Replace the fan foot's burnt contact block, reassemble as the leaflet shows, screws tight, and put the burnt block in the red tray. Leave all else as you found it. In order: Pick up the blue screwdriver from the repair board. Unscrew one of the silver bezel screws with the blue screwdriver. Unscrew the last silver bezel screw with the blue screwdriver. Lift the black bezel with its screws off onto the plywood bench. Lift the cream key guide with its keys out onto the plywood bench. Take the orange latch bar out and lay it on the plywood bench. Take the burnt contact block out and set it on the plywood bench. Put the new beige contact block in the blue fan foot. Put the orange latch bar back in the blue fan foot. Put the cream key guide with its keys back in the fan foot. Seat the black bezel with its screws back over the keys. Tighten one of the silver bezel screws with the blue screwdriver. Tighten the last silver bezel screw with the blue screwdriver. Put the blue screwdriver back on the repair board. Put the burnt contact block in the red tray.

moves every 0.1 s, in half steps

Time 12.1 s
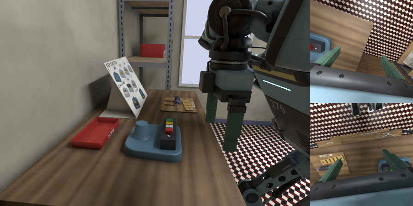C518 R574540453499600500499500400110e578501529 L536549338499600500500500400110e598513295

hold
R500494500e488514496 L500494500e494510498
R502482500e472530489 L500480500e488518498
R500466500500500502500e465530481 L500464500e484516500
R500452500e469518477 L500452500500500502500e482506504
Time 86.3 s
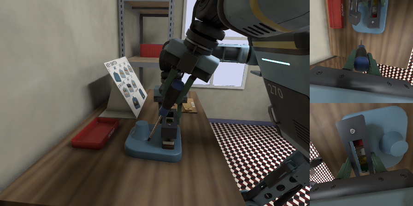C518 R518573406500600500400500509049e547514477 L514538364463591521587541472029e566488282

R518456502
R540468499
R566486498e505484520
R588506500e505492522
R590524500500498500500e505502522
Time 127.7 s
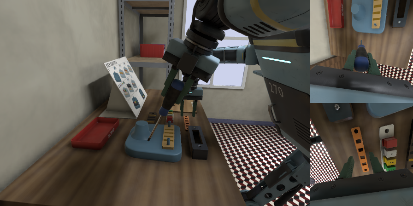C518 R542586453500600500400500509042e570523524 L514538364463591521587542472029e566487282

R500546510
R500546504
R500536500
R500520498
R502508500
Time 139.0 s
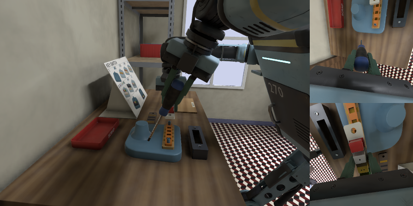C518 R519569422501600500400501509035e551516495 L514538364463591521587541472029e566487282

R491504398
R494518420
R495534446
R497538474
R500534492
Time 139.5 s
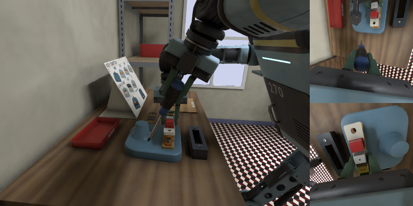C518 R517576406500600500400500509035e547519478 L514538364463591521587541472029e566487282

R500520500
hold
hold
R500500502
R498502502
R498506500
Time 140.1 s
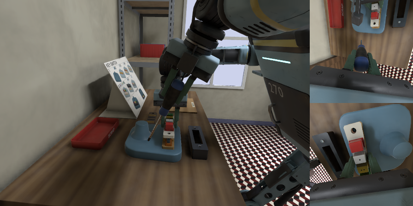C518 R517578406500600500400500509035e547521478 L514538364463591521587542472029e566487282

R498508498
R500510500
R500510500
R500510500
R500512500
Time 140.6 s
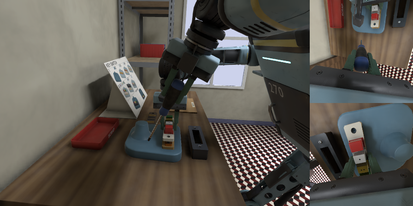C518 R517580406500600501400500509036e547522477 L514538364463591521587542472029e566487282

R500514500
R500514500
R500514502
R500500500500500500500
hold
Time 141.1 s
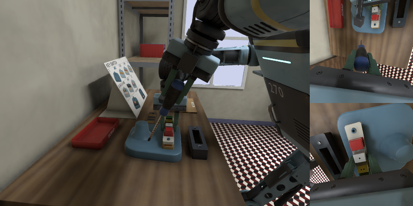C518 R517581406500600500400500508035e547522477 L514538364463591521587541472029e566487282

hold
R500500502
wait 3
R500502502
R500506502
R500510502
hold
hold
R500508502
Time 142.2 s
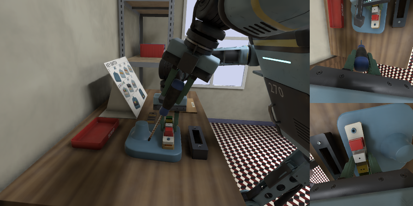C518 R517581406500600500400500508035e547522477 L514538364463591521587542472029e566487282

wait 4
R500510502
hold
R500508502
hold
R500506504
R502506504
R502508502
R502508500
hold
R500506500
hold
R498508498
R498508500
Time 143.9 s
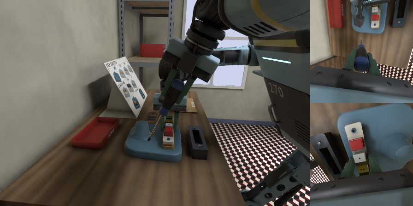C518 R517581406500600500400500508035e547523477 L514538364463591521587542472029e566487282

hold
R496506502
hold
R496508504
R498506504
R500506506
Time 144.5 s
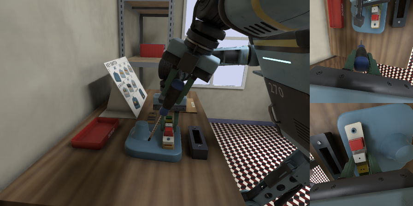C518 R517581406500600500400500508035e547523477 L514538364463591521587542472029e566487282

R500508506500502500500
hold
R504508506
hold
R506508506
R502506504
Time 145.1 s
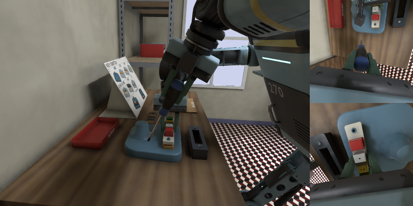C518 R517582406500600499400500509036e547523478 L513538364463591521587541472029e566487282

R500504502502500500500
R498504502500502500500
R498506500498502500500
hold
R500504500500502502500
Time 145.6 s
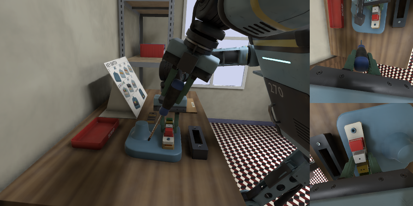C518 R517583406500600497400500510035e547524479 L514538364463591521587542472029e566487282

R500504500498500502500
R500506500498500500500
R500506498498500500500
hold
R500504498498500500500
R500506498
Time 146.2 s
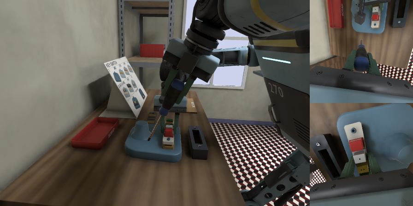C518 R517583406499600495400499510035e548525480 L514538364463591521587542472029e566487282

hold
R500508498
R500508500500500500500
hold
R500500500
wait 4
R500500500500500500517
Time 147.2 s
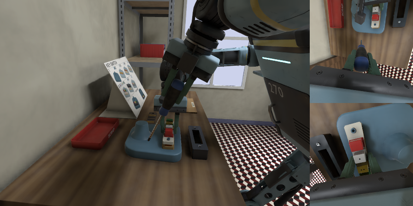C518 R517583406499600495400499510035e548525480 L514538364463591521587542472029e566487282

hold
hold
hold
hold
R500488500
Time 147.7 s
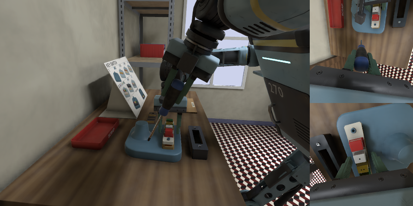C518 R517583406499600495400499510052e548525480 L514538364463591521587542472029e566487282

R500472500
R498458500
R500452500500500500514
R514454498
R528462497502500500500
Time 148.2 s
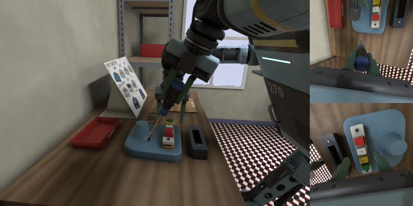C518 R519572405499600495400499510066e547519481 L514538364463591521587542472029e566487282

R554478495504498498500
R574494492504498498500
R582502492506498498500
R580506492506498498500
R566514492
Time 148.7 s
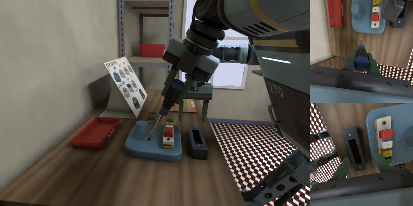C518 R539571404500600499400500508066e547518481 L514538364463591521587542472029e566487282

R546526495502500500500
R524530497502500500500
R508528498
R500518500
hold
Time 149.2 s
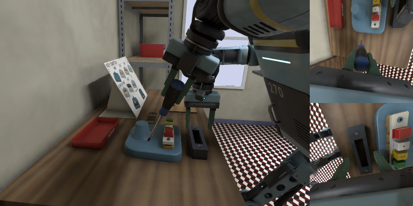C518 R543577403500600500400500508066e547521480 L514538364463591521587541472029e566487282

hold
R502516510
R502536518500500498500
R502552514
R500558506
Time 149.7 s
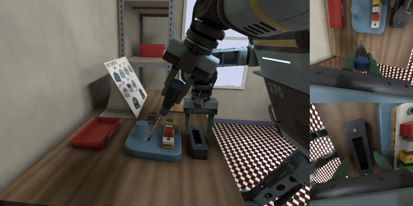C518 R544585406501600500400501508066e548525483 L514538364463591521587541472029e566487282

R500554502
R500540500
R500522500
hold
hold
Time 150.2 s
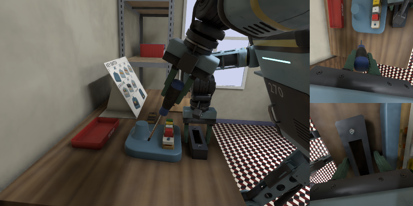C518 R543593406501600500400501508066e549530483 L514538364463591521587542472029e566487282

R500498500500500500460
R500500500500500500460
R500500500500500500460
R500500500500500500490
R500500500500500500490
R500500500500500500490
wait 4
R500486500
